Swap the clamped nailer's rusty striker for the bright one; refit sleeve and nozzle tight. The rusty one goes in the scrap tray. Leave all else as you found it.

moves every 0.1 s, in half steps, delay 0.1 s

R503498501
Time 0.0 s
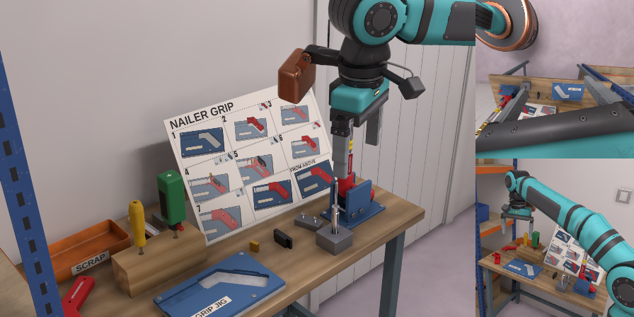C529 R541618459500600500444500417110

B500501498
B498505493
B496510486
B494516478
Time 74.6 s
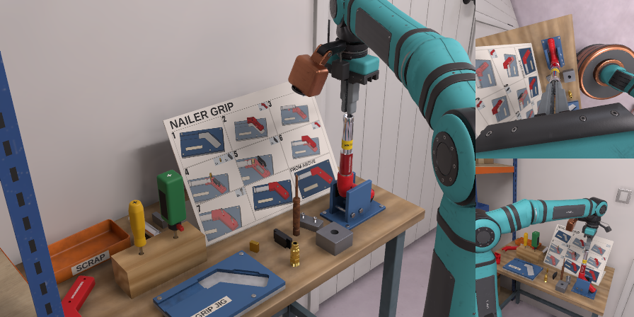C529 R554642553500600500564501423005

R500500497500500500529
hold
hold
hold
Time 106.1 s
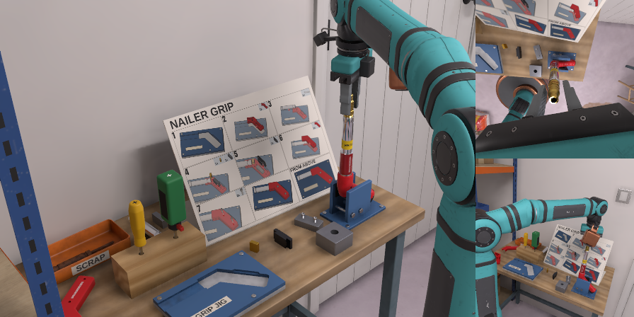C529 R555641553500600500555500584032

R499496496500456500500
R501496497500412500500
R501498497500376500500
R501498497502358499500
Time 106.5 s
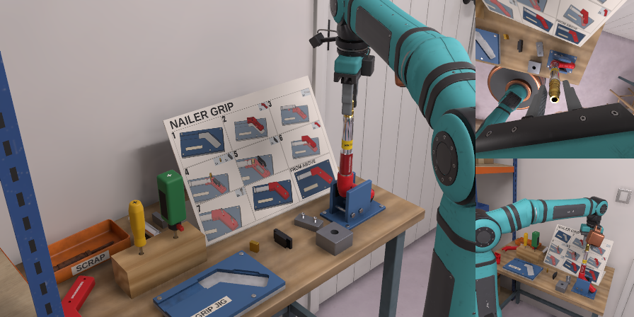C529 R555641553500600499514501599032

R500498498502350500500
R500498496502348500500
R500498498500348500500
R501498498500348500500
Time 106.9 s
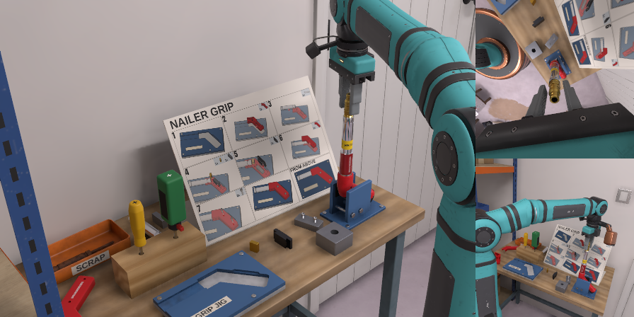C529 R554641553500600500447500585032

R501496498500350500500
R500496497501350501500
R501496497501350502500
R500498496501348502500
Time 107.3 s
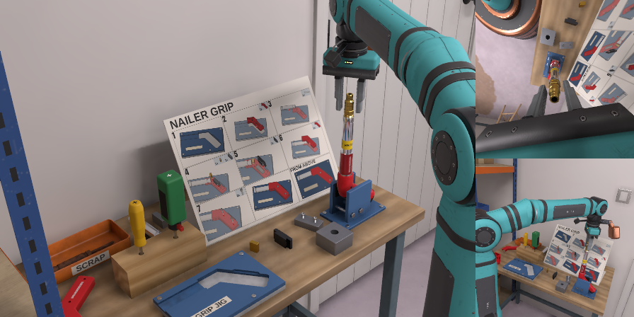C529 R554641553500600500402500521032

R501498496500348500500
R502498496500348500500
R500498498502348500500
R501498498502348501500
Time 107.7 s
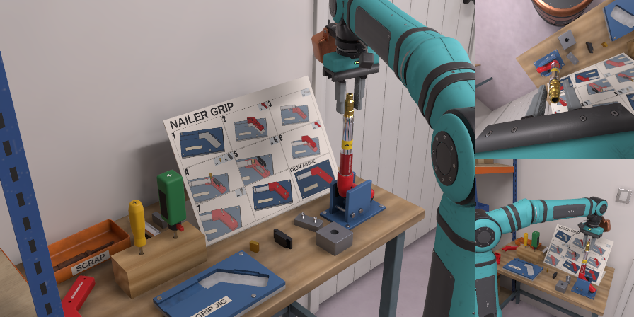C529 R554641553500600500418500443032

R501498498500348500500
R501496496500350500500
R501496497500350500500
R501496497498350501500
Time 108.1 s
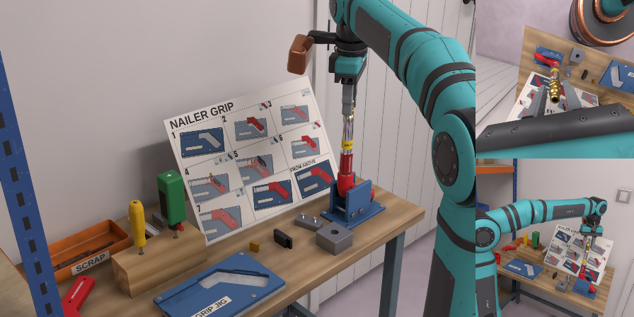C529 R554641553500600501483501401032

R500498498498348500500
R500498498498348500500
R500498498500348500500
R502498496500348500500
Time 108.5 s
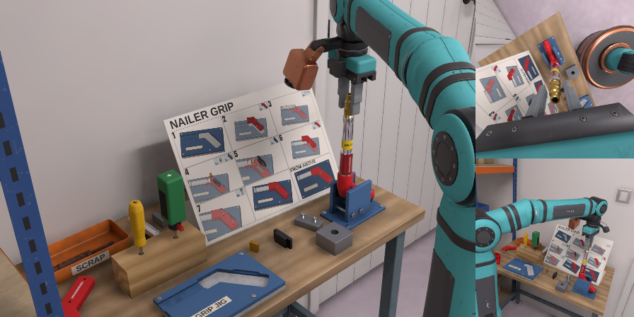C529 R554641553500600500568500426032

R501498496500348500500
R500498497500356500500
R501498497500394500500
R501496497500438500500
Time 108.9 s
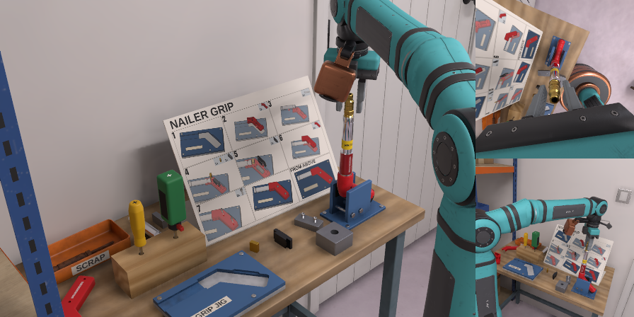C529 R554641553500600500599500483032

hold
hold
R500498498
hold
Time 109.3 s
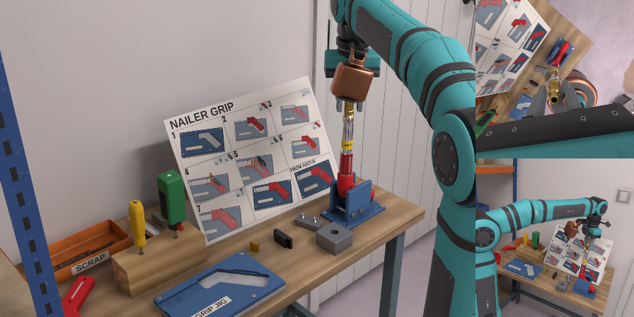C529 R555641553500600500600500494032

R500498498500500500468
hold
hold
hold
R502498496500508500500
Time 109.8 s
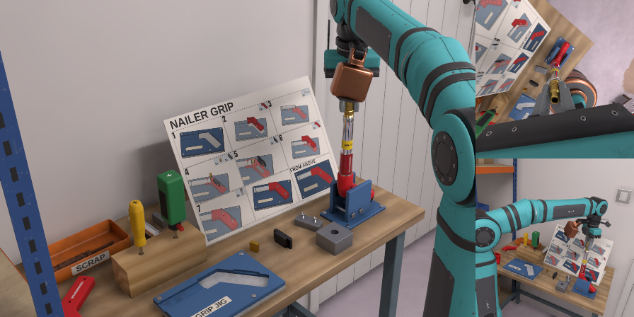C529 R554641553500600500600500494018

R502498496500544500500
R502498496500588500500
R502498498500624500500
R502498498500642500500
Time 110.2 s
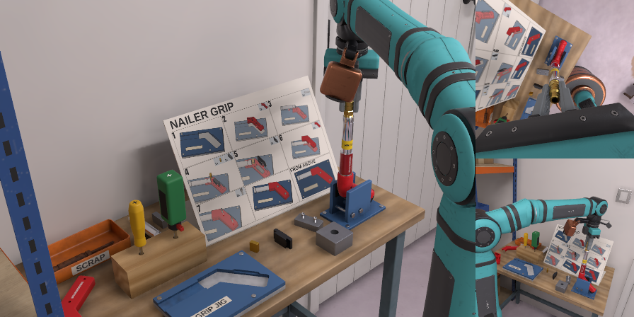C529 R554641553500600500592500461018

R501498497500650500500
R501498497500650500500
R500498497500652500500
R499498497500652500500
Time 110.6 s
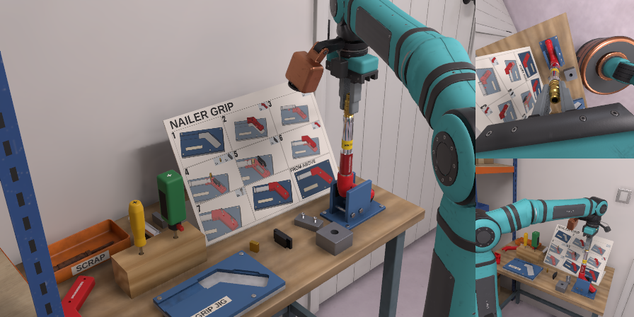C529 R555641553500600500527500404018

R501498498500652500500
R500498498500650500500
R500498498500650500500
R500498498500652500500
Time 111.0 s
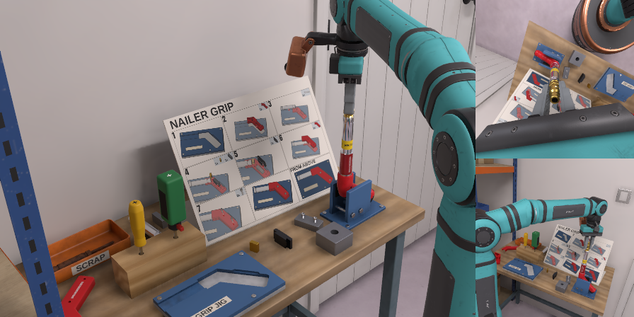C529 R555641553500600500459500409018

R501498497500652500500
R500498497500652500500
R501498499500652500500
R501498498500652500500
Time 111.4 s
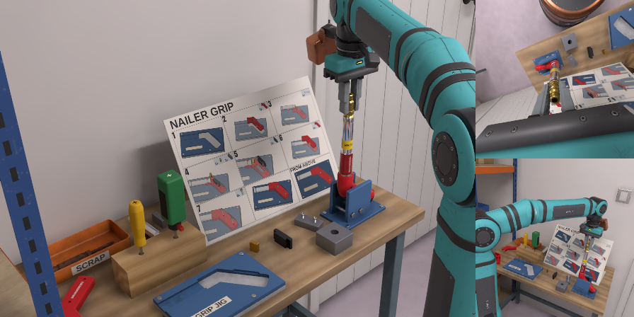C529 R554641553500600500406500467018

R501498498500652500500
R500498498500650500500
R502498498500650500500
R501498498500650500500
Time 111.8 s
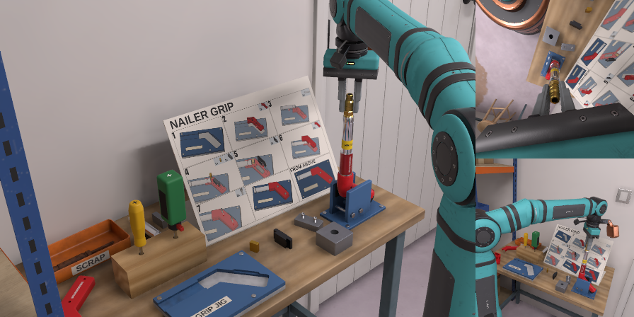C529 R554642553500600500416500554018

R502498499500652500500
R502498499500652500500
R501498498500652500500
R501498498500652500500
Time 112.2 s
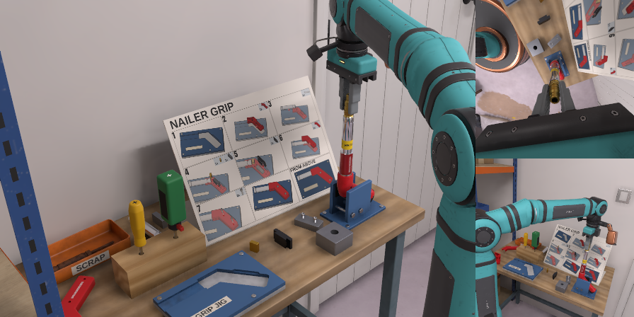C529 R554642553500600500471500596018

R502498499500652500500
R502498498500644500500
R502498498500606500500
R501498497500562500500
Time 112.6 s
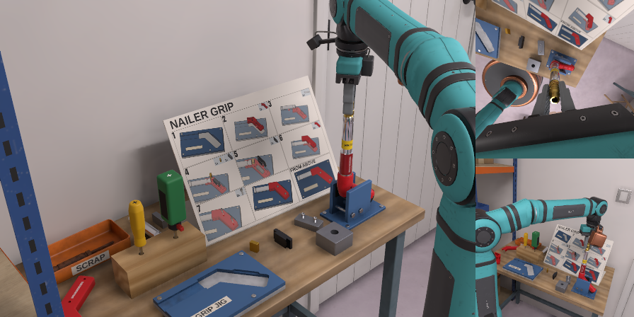C529 R554642553500600500544500590018

hold
hold
hold
hold
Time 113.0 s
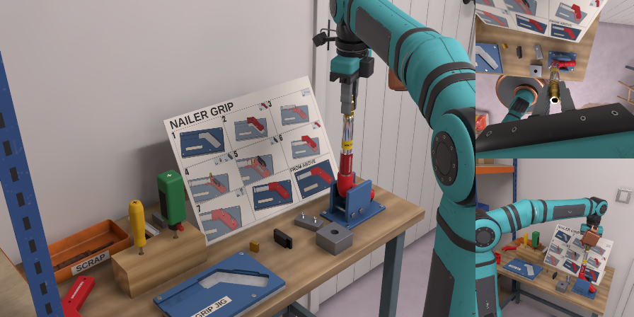C529 R554642553500600500554500584018

R502498496500500500514
hold
hold
R501496497
R501496497502494499500
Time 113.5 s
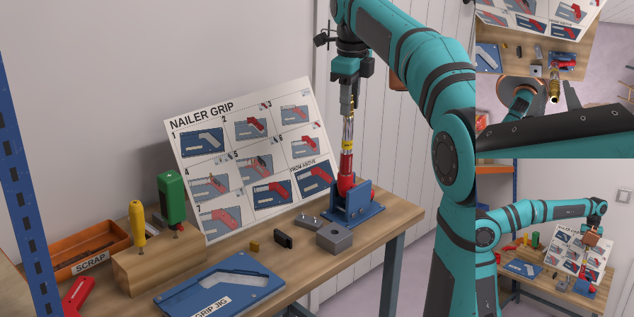C529 R555642553500600500554500584032

R501496497502456499500
R501498497500412500500
R501498497500376500500
R499498498500358500500
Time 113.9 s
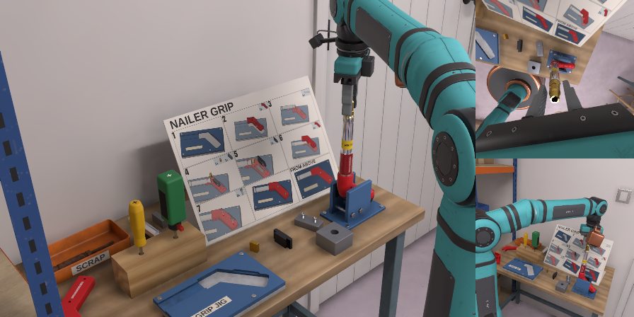C529 R555642553500600500514500599032

R500498498500352500500
R500496498500350500500
R500498498502348500500
R501498498502348501500
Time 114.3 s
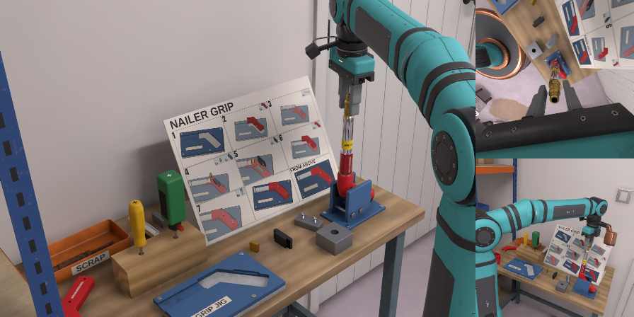C529 R554642553500600500439500579032

R502498497502348501500
R501496496500348500500
R501496497500348500500
R501496497500350500500
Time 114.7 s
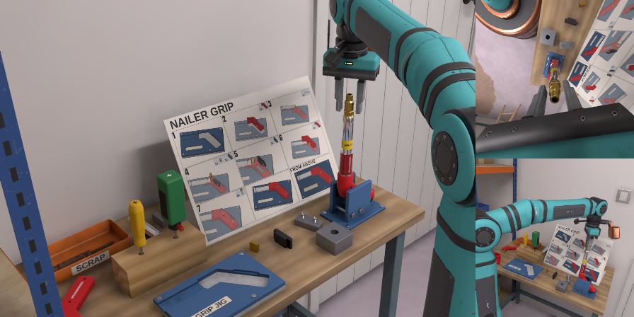C529 R554642553500600500401500510032

R502498498500350500500
R500498498500350502500
R501498496500348502500
R501498498499348502500
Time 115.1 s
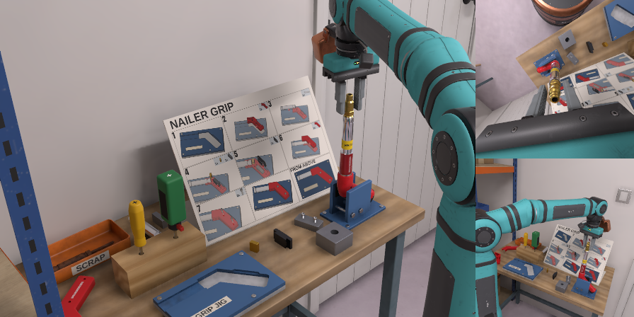C529 R554642553500600500417500444032

R502498497500348500500
R500498497500348500500
R501498497500348500500
R501496497500350500500
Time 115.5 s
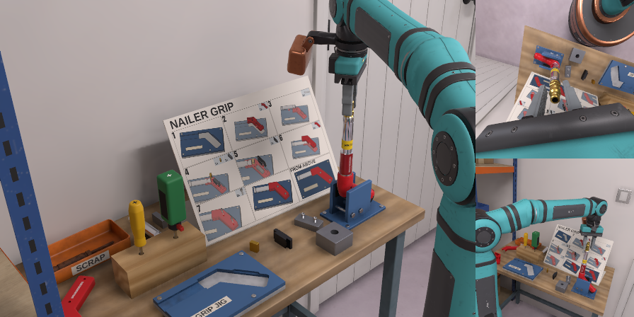C529 R554642553501600500494500400032

R502496498500350500500
R500496498500350500500
R500498498500348500500
R499498497498348499500
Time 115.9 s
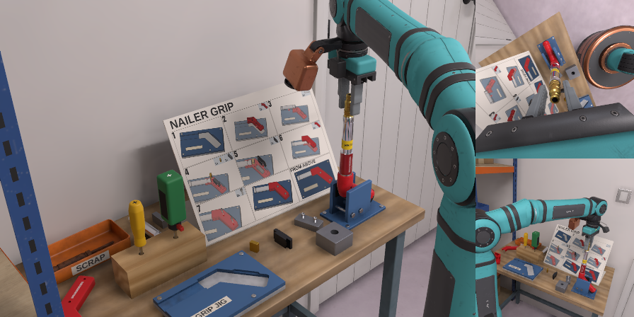C529 R554641553500600501560500420032

R500498497498348499500
R500498497499356499500
R501498497500394500500
R501498497500438500500
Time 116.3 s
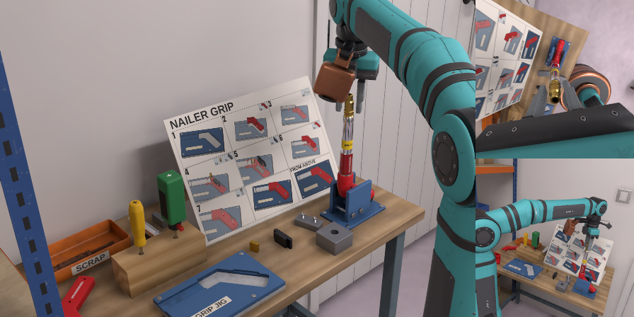C529 R554642553500600500599500483032

hold
hold
R500496496500498500500
hold
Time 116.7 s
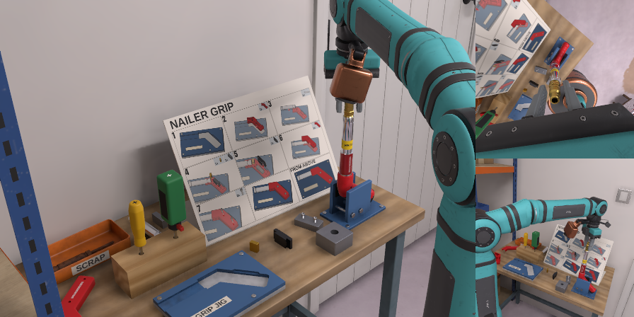C529 R554642553500600500600500494032

hold
R502498498500500500468
hold
hold
hold
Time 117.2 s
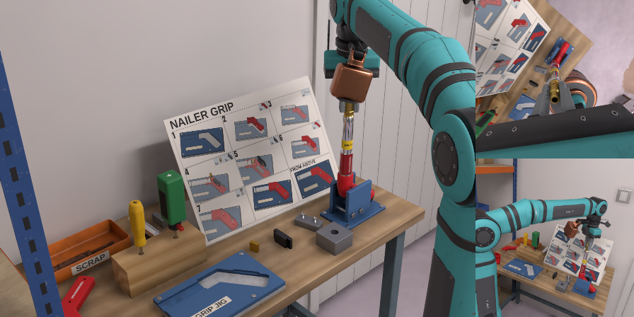C529 R554642553500600500600500494018

R500498498500506500500
R500498498500544500500
R500498498500588500500
R502498498500624500500
R501498498500642500500
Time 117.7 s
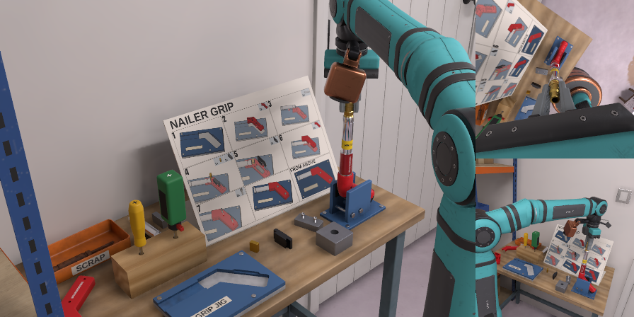C529 R554642553500600500592500461018

R501498497500648500500
R501498497500650500500
R500498497500652500500
R501498498500652500500
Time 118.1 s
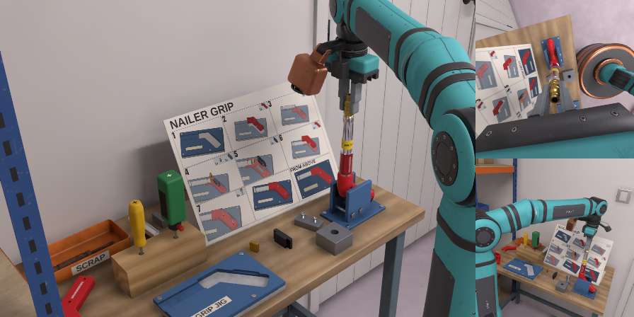C529 R554642553500600500546500411018

R501498498500652500500
R500498498502652500500
R500498498502650500500
R501498498500650500500
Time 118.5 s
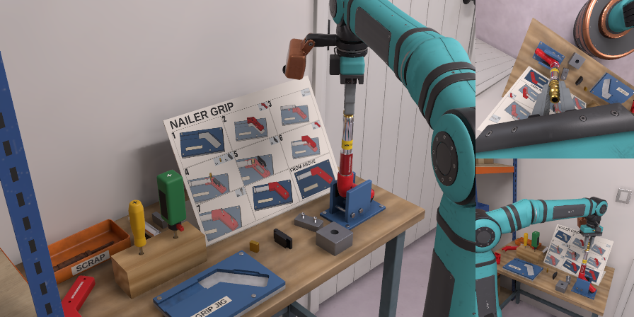C529 R554642553500600500458500409018

R501498497500650500500
R500498497500652500500
R501498499500652500500
R501498498500652500500
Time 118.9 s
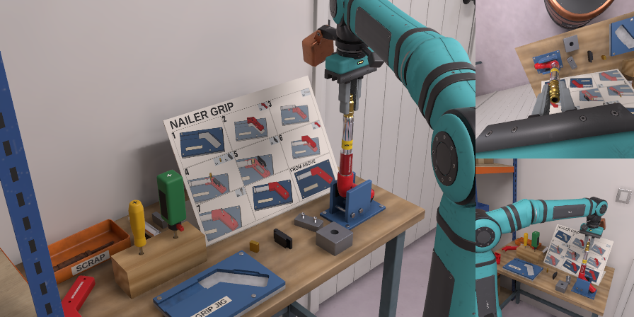C529 R554642553500600500410500457018

R501498498500652500500
R500498498500652500500
R500498498500652500500
R501498498500652500500
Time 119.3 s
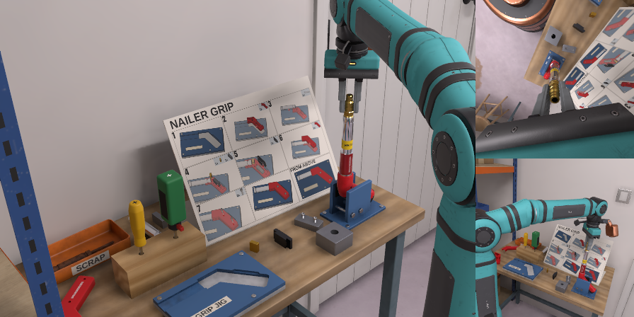C529 R554642553500600500407500536018

R502498499500652500500
R502498499500650500500
R501498498500650500500
R501498498500650500500
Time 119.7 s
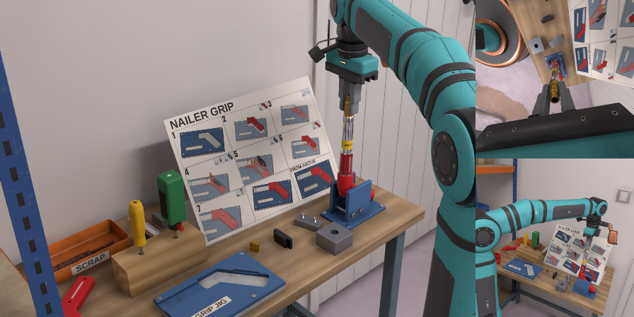C529 R554642553500600500471500596018

R501498498500652500500
R502498498500644500500
R502498498500608500500
hold
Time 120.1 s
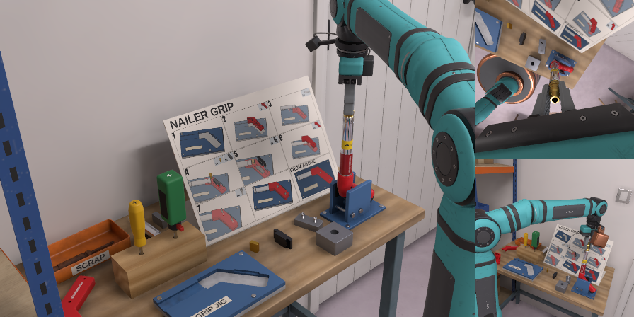C529 R554642553500600500544500590018

hold
hold
hold
hold
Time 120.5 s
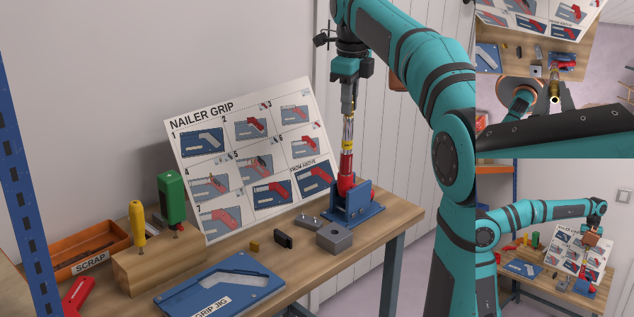C529 R554642553500600500555500584018

R501498497500500500514
hold
hold
hold
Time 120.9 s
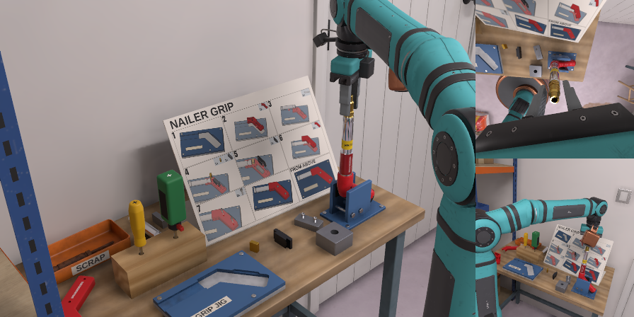C529 R554642553500600500555500584032

R501498497500492500500
R501498497500456500500
R501498497500412500500
R501496497500376500500
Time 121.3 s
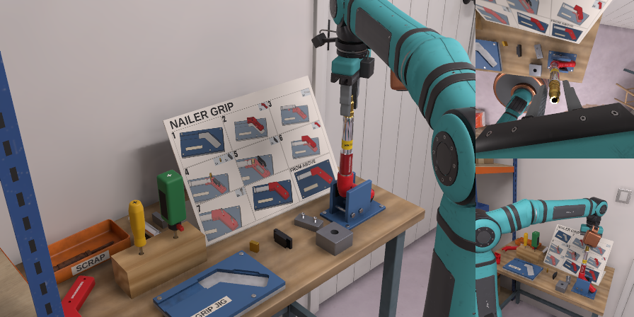C529 R554642553500600500540500592032

R501496497502358499500
R501496498502352500500
R500498498502348500500
R501498496500348500500
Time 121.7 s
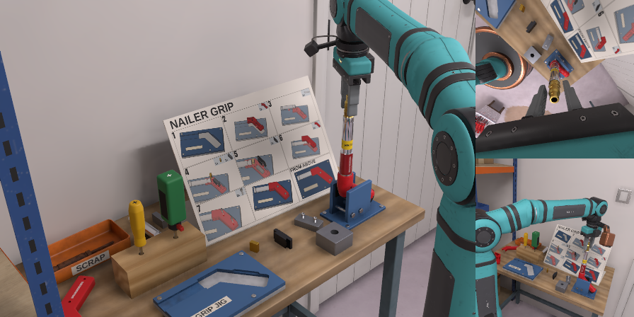C529 R554642553500600500456500590032

R501498496500348500500
R502498497500348500500
R500498497501348501500
R501498497501348502500
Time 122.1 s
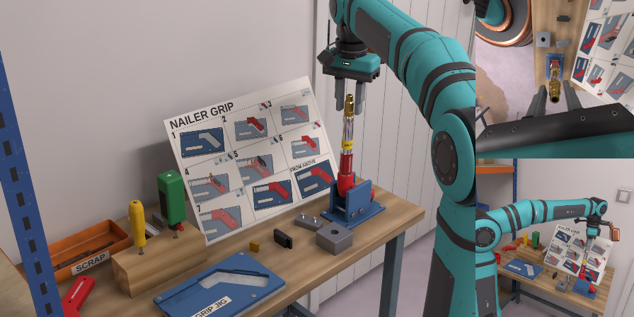C529 R554642553500600499408500539032

R501498497501350502500
R502496498502350500500
R500496498502350500500
R500496498500348500500
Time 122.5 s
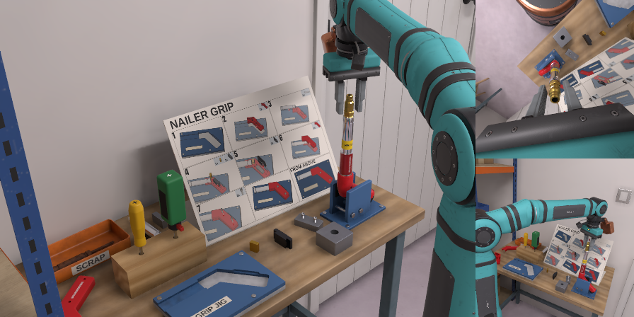C529 R554642553500600500408500461032

R502498496500348500500
R501498498500348500500
R500498497500348500500
R501498497500348500500
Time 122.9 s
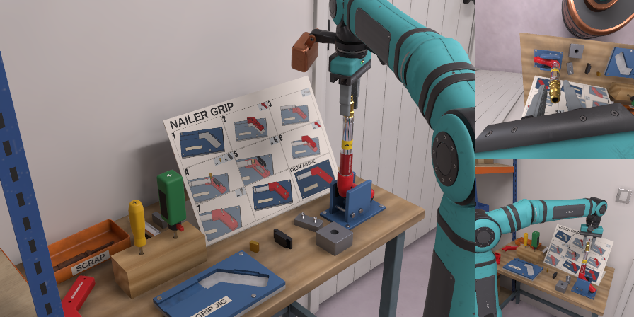C529 R554642553500600500474501403032

R501498497500348500500
R502498498498350500500
R500496496498350500500
R500496498498350500500
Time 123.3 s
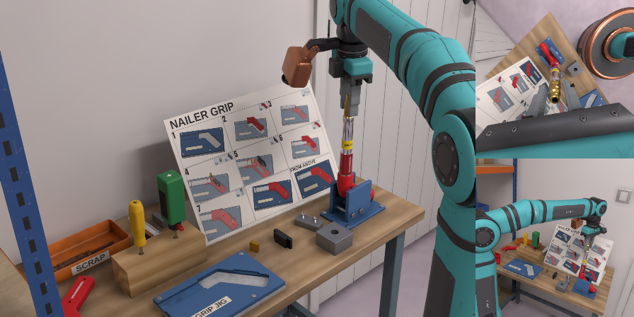C529 R555642553500600500542500409032

R499496497500348500500
R500498497500348500500
R500498497500356500500
R501498497500394500500
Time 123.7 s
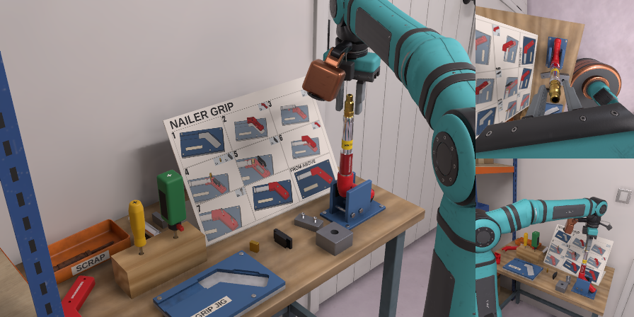C529 R554642553500600500597500476032

R501498497500438500500
hold
hold
hold
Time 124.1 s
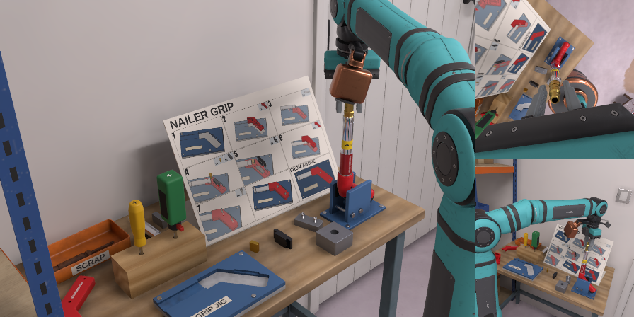C529 R554642553500600500600500494032

hold
R500498498500500500468
hold
hold
hold
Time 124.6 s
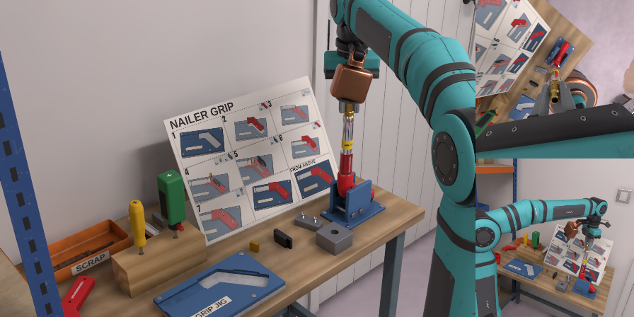C529 R554642553500600500600500494018

R502496496500506500500
R502496496500544500500
R502496496500588500500
R502498496500624500500
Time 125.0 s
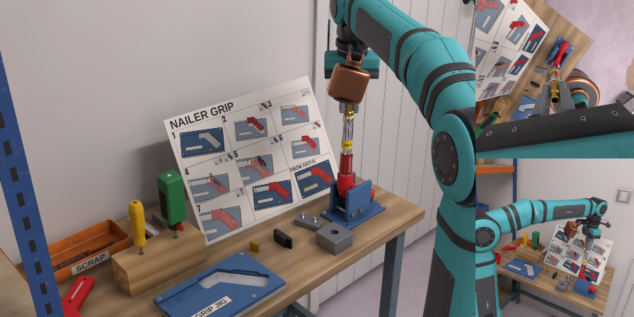C529 R554642553500600500595500469018

R501498498500642500500
R501498497500648500500
R501498497500650500500
R500498497500650500500
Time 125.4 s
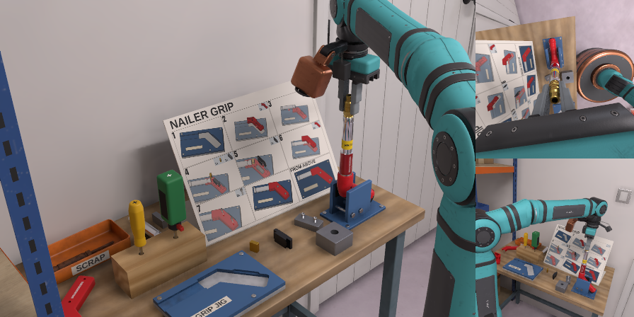C529 R555642553500600500555500416018

R499498497500652500500
R501498498500652500500
R500498498500652500500
R500498498500652500500
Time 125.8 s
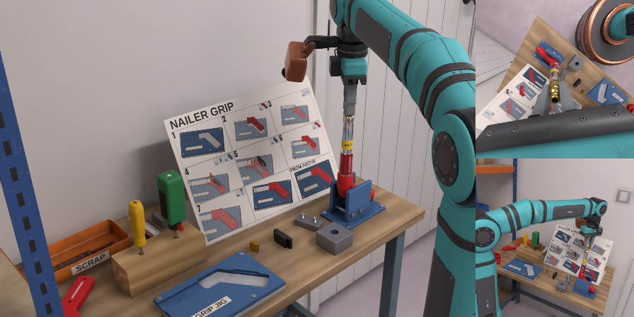C529 R555642553500600500468500405018

R500498498500652500500
R499498498500652500500
R500498497500650500500
R501498499500650500500
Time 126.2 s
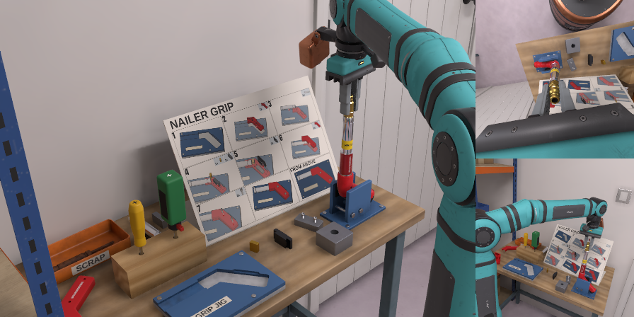C529 R554642553500600500414500449018

R501498498500650500500
R501498498500652500500
R500498498500652500500
R500498498500652500500
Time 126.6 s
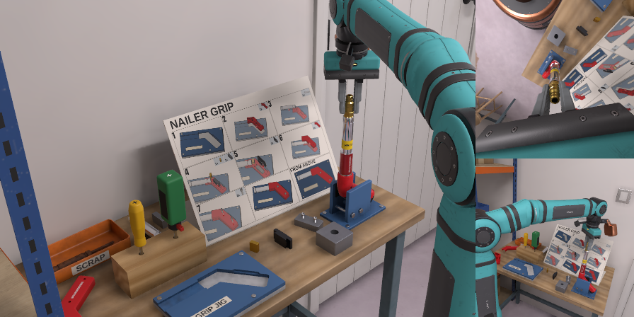C529 R554642553500600500407500536018

R502498499500652500500
R502498499500652500500
R502498499500652500500
R501498498500652500500
